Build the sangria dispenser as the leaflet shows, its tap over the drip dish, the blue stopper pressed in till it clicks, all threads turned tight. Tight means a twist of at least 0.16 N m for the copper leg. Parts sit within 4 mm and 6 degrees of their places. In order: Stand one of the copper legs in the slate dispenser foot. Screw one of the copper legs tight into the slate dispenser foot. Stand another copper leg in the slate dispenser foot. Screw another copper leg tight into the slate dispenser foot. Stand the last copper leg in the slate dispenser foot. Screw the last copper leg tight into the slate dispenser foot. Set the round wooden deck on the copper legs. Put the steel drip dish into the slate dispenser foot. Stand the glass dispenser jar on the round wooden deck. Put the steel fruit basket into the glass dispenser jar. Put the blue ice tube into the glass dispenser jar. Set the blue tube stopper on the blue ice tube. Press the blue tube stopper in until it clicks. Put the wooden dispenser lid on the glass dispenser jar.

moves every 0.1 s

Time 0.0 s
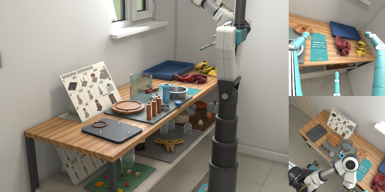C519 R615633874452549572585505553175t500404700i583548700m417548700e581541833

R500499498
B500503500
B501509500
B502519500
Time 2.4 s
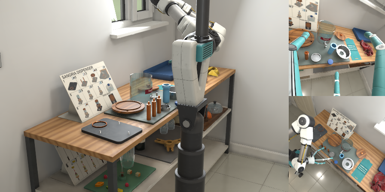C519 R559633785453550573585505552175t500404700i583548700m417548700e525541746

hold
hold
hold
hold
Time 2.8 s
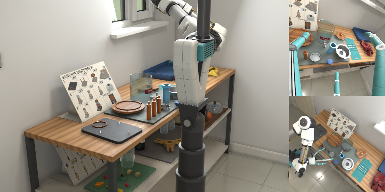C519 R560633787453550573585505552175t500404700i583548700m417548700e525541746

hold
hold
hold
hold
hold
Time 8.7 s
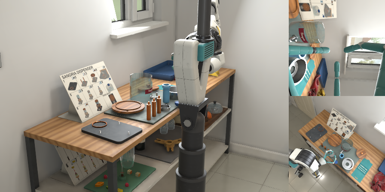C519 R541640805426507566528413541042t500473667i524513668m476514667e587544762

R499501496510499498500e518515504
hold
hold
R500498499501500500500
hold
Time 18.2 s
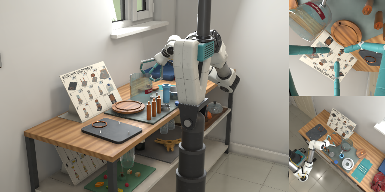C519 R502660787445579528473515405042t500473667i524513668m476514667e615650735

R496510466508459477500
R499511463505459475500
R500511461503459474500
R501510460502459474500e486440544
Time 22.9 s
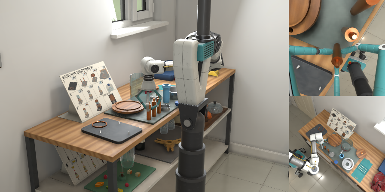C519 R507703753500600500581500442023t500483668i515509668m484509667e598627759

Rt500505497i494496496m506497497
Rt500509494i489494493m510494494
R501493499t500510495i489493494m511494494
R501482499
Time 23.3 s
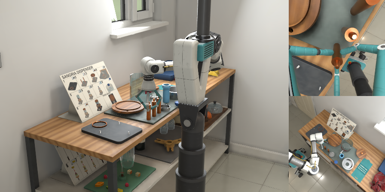C519 R507703753500600500581500442020t500485666i514508666m485509666e598627759

R494471494500497500500t500508496
R481465485500491500500t500507496i489494494
R467468473500484500500t500508496i488494494m510493494
R455476465500479500500t500509495i487493493m512492493
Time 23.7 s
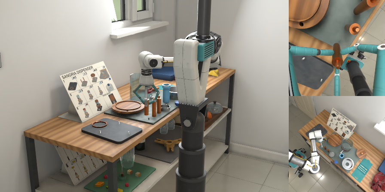C519 R502694750500600500586500449019t500485666i514508666m485509666e593627760

R449484460500475500500t500511494i485492492m514491492e441520498
R446489458500474500500i485492491m515491491e438509500
R446490458500473500500e437499502
R445490457500473500500e436491502
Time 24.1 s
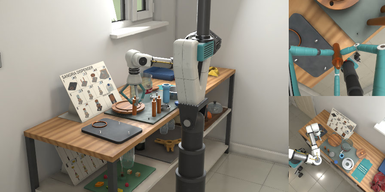C519 R485690737500600500597500475019t500485665i514508666m485509666e572633760

R446490457500473500500e437483502
R446490458500473501500e437478500
R446490458500473501500e438479495
R446491458500473501500e439479491
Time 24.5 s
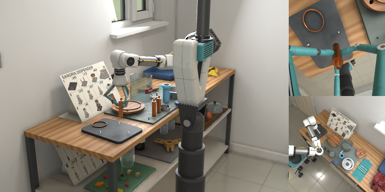C519 R469687725501600500600499502019t500485665i514508666m485509666e550627759

R446490458500474501500e439479486
R447490458500474501500e441483481
R452491462500476501500e448485480
R461493468500480501500e458483483
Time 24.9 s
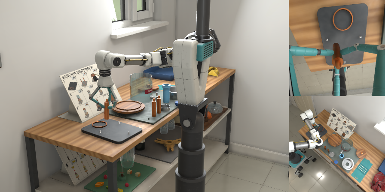C519 R449685710500600500593500536019t500485665i514508666m485509666e529621753

R473494478500486501500e472483490
Re486487496
R495497495
hold
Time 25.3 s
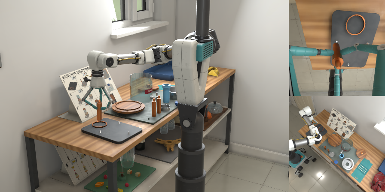C519 R442683704500600500588500547019t500485665i514508666m485509666e522617750

hold
Rt500510495i484493491
R501500498
R501507498
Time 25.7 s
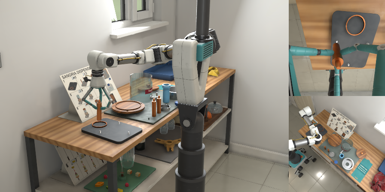C519 R442683705500600500588500547019t500485665i514508666m485509666e522617750

R501516499
R501528499
R502536500
R503535499
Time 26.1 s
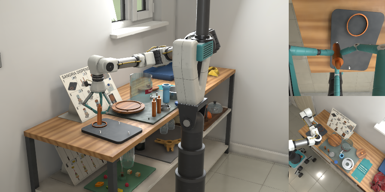C519 R442691705500600500588500547019t500485665i514508666m485509666e523620749

R502528499m515490490
R501519499
R500514498
R500511499
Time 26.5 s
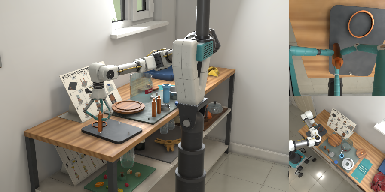C519 R443700705500600500588500547019t500485665i514508666m485509666e524624748

R500509498
hold
R501502499
hold
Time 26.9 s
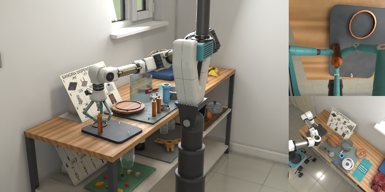C519 R442702705499600500588500547019t500484666i513508666m485508665e523625748

hold
R501501499500522500500
R501502499500544500500
R501502499499561500500
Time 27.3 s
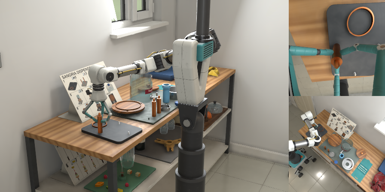C519 R442702705499600500596500529019t500484666i514508666m486508665e524626747

R501501499499567500500
R501501499500569500500
R501502499500569500500
R500501499500569500500
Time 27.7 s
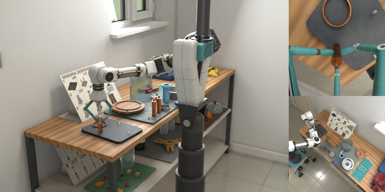C519 R442702705499600500589501455019t500484666i514508666m486509665e525632745

R500501499500570500500
R500501499500570500500
R500501499500570500500
R500501499500569500500m513489491
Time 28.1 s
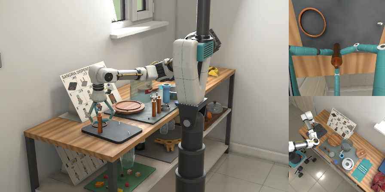C519 R442702704499600500541500409019t500485666i514508666m486509665e526638741

R500501499500569500500
R500501499500570500500
R500501500500570500500e502512491
R500501500500570500500e501504497
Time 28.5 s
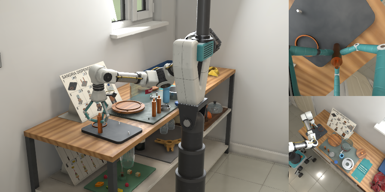C519 R442702704499600500455500411019t500484666i514508665m486508665e527645736

R500501500500569500500e500501499
R500501500500569500500e500502499
R500501500500570500500e500504497
R501501500500570500500e500500500
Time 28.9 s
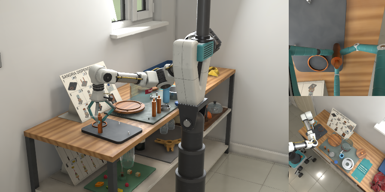C519 R442702704499600500405499468019t500484666i514508665m486508665e527646735

R501501500499570500500e501501499
R501501500499569500500e500499501
R501501500499569500500e500499501
R501501500500569499500e500501500
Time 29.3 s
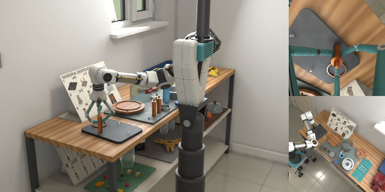C519 R442702704499600500410499545019t500484666i514508666m486508665e528646735

R501501500500570499500e500499501
R501501500500570500500e500501500
R501501500500568500500i484495492e501499502
R501501499500561500500
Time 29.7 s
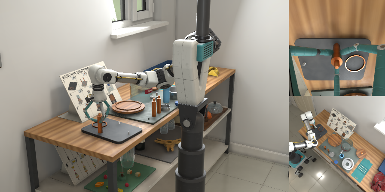C519 R442702704499600500468499595019t500484666i514508666m486508665e527646735

R501501499499550500500
R501501499500533500500
Re502503498
hold
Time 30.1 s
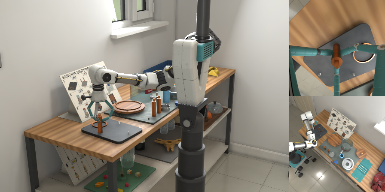C519 R442702704499600500512500599019t500484666i513508666m485508665e528648733

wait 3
Rt500506497i492497496m507494496
Rt500499500i499500500m501500500
Ri501500500m499500500
Rt500499500i501501500m499501500
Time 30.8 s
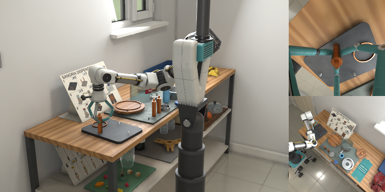C519 R442702705500600501514500599022t500483666i515508666m484509665e528647733

R501501499t500498500i502501500m498501500
Rt500497500i502501500m498501500
Rt500496500i503502500m497502500
Ri503502500
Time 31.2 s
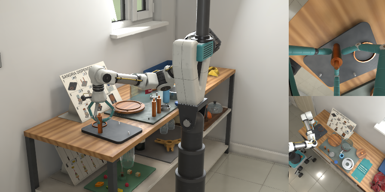C519 R442703705500600500514500599029t500479666i518510666m481510666e528648733

Rt500498501i503502501m499501501
Rm499501501
R501499499500488500500t500499501m499501501
R501499499500466500500
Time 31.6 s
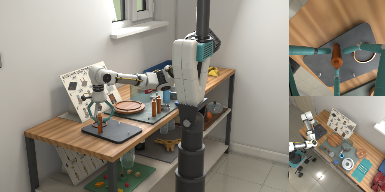C519 R442703705500600500507500600033t500477667i520512667m480512667e528647733

R500498499500446500500m500500501
R500498499500434500500m500500501
R500498499500430500500e496476519
R501499499500429499500
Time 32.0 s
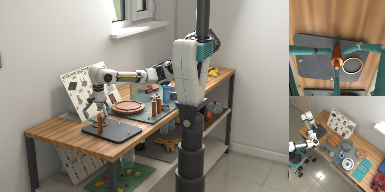C519 R442703705499600500439499579033t500477667i520512667m480512668e527642739

R501499499500429499500
R501499498500429499500
R501499499500429500500
R500499499500429500500e497478513
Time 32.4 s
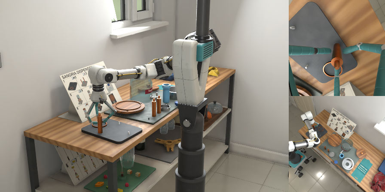C519 R442703705500600501400500510033t500477667i520512667m480512668e525635743

R500499499500428500500
R500499499500428500500
R501499499500428499500
R501499499500429500500
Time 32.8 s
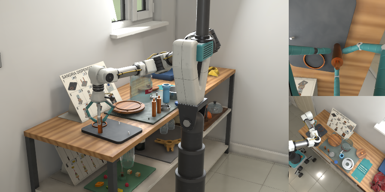C519 R442703705500600500425500434033t500477667i520512667m480512668e524628747

R501498499500429500500
R500499498500429500500
R500498498500428500500e495481506
R500499498500428500500
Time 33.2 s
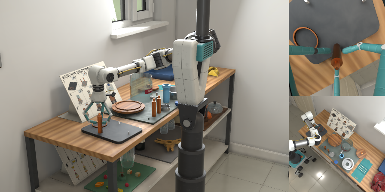C519 R442703704500600500497500400033t500477667i520512667m480512668e523623749

R500498499500428500500
R501499499500429500500
R501499499501429500500
R501499499501429500500
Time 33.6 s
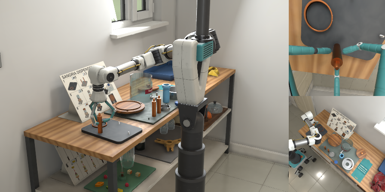C519 R442703705500600500571500429033t500477667i520512667m480512668e521617750

R500499499500433500500
R500498499500442500500
R501499499500457500500e498489503
R501499499500475500500
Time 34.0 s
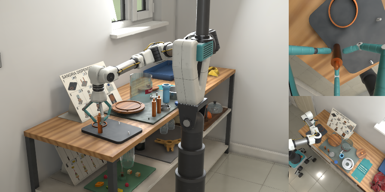C519 R442703705500600500599500484033t500477667i520512667m480512668e520614751

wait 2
R500498499
hold
Rt500503500i498499501m502499500
Rt500505500i496498501m504497500
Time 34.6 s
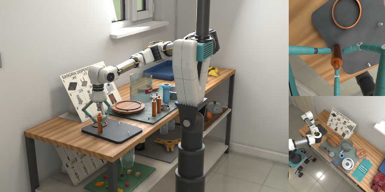C519 R442703705500600500599500490032t500478667i519512667m480511668e520612751

Rt500505500i496497500m504497500
Rt500505500i496497500m504498500
Rt500504500i496497500m505498500
Rt500504497i495497497m506497496
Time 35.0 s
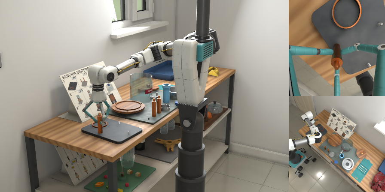C519 R442702705500600500599500490022t500483668i515508668m484509668e520612751

Rt500508494i490494493m511494493
Rt500510493i488493492m513492491
R500498499500504500500
R500498499500523500500t500510494i488493493m513492492
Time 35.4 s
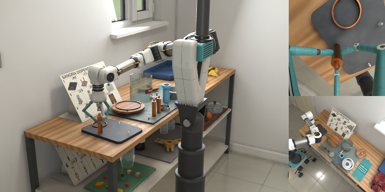C519 R442703705500600500599500489019t500484666i514508666m485508667e520612751

R500498499500544500500
R501498499501561501500
R501498499501569501500
R500498499501571500500t500511494i485493492m514490491
